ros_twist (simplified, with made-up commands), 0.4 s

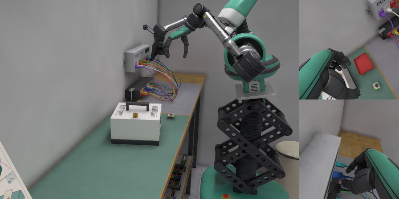R 584 -153 210, 37 -10 -92, -22 -98 1, 6, tips 16 31 125, 15 62 126, 7 43 74, -10 41 64, -21 39 59. L 373 332 308, 0 0 -100, -100 0 0, 61, tips 15 -9 125, 21 -85 126, 4 -85 125, -12 -86 122, -27 -87 110. Base. Camera 185 1730 538, 21 -93 -30, -98 -22 1

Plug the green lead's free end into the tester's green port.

right_twist: {linear: {x: -0.003, y: 0.114, z: 0.036}, angular: {x: 0.01, y: 0.06, z: 0.15}}
right_gripper: {position: 0.005}
right_thumb: {thumb_x: -0.002, thumb_y: 0.004, thumb_z: -0.001}
right_index: {index_x: 0.000, index_y: 0.000, index_z: 0.000}
right_middle: {middle_x: 0.000, middle_y: 0.000, middle_z: 0.000}
right_ring: {ring_x: 0.000, ring_y: -0.003, ring_z: 0.001}
right_little: {little_x: 0.000, little_y: 0.000, little_z: 0.000}
left_twist: {linear: {x: 0.000, y: 0.000, z: 0.000}, angular: {x: 0.00, y: 0.00, z: 0.00}}
left_gripper: {position: 0.061}
left_thumb: {thumb_x: 0.000, thumb_y: 0.000, thumb_z: 0.000}
left_index: {index_x: 0.000, index_y: 0.000, index_z: 0.000}
left_middle: {middle_x: 0.000, middle_y: 0.000, middle_z: 0.000}
left_ring: {ring_x: 0.000, ring_y: 0.000, ring_z: 0.000}
left_little: {little_x: 0.000, little_y: 0.000, little_z: 0.000}
cmd_vel: {linear: {x: 0.000, y: 0.000}, angular: {z: 0.000}}
